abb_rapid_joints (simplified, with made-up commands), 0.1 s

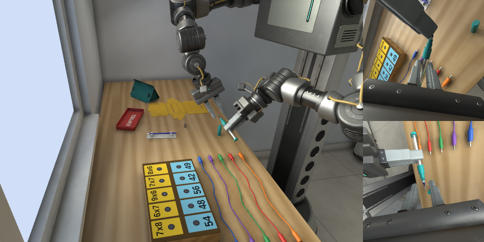R joints 79 5 -104 81 -65 19 -89, 422 16 897, -41 25 -88, 87 -18 -46, 26. L joints 42 31 -85 125 -42 -78 -137, 414 84 863, 59 -23 -77, -80 -9 -59, 13. Torso joints 818. Base. Camera 935 707 1323, -41 -78 -48, -89 45 3
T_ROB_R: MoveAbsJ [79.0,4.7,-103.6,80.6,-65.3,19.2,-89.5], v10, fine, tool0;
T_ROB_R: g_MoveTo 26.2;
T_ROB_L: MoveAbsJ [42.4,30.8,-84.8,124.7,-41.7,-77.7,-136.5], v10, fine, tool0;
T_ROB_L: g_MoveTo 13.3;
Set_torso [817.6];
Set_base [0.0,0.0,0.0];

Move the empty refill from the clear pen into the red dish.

T_ROB_R: MoveAbsJ [79.0,4.7,-103.6,80.5,-65.3,19.1,-89.6], v10, fine, tool0;
T_ROB_L: MoveAbsJ [42.6,30.8,-85.1,124.6,-41.5,-77.6,-136.5], v20, fine, tool0;
T_ROB_L: g_MoveTo 0.3;
